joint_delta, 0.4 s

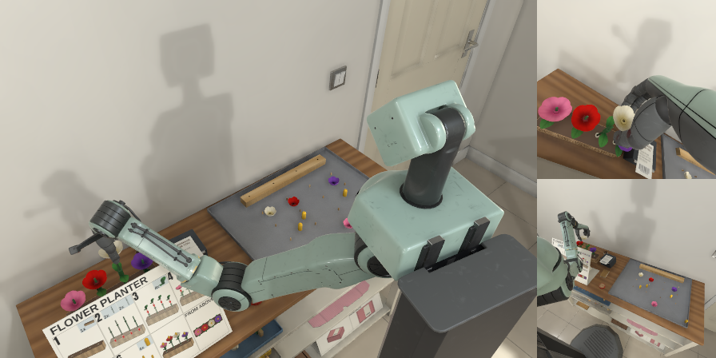R joints -55 48 84 -26 -103 33, 546 536 252, 0 0 -100, 99 16 0, 51, tips 19 20 149, 31 90 150, 8 91 150, -13 49 78. Torso joints 635. Base. Camera -337 438 1215, 68 -30 -67, -41 -91 -1

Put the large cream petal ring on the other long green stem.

R499481492498522527498t500501500i500499500m500500500r500500500 B500500500
